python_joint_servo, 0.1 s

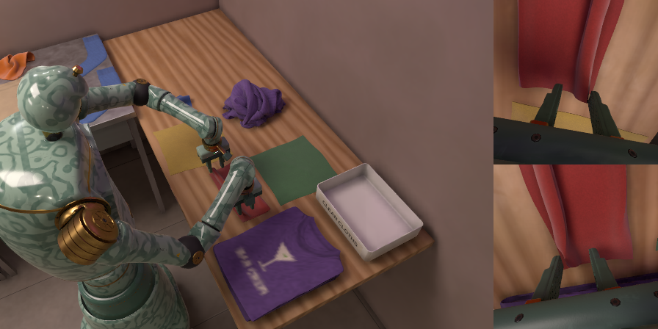R joints 42 4 -30 82 145 142 65, 508 -111 839, 1 0 -100, 100 2 1, 38. L joints 72 25 -84 86 98 -100 3, 494 109 839, 1 1 -100, -100 -1 -1, 38. Torso joints 336. Base. Camera 198 -813 1984, 27 58 -77, 89 -45 -3
right.servo_j([0.725, 0.068, -0.530, 1.438, 2.531, 2.480, 1.129])
right.gripper.move(0.038)
left.servo_j([1.251, 0.429, -1.472, 1.499, 1.707, -1.753, 0.058])
left.gripper.move(0.038)
torso.move(0.336)
base.move(0.000, 0.000, 0.000)

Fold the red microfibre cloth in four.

right.servo_j([0.730, 0.080, -0.545, 1.449, 2.544, 2.489, 1.138])
right.gripper.move(0.050)
left.servo_j([1.255, 0.433, -1.473, 1.509, 1.713, -1.757, 0.066])
left.gripper.move(0.050)
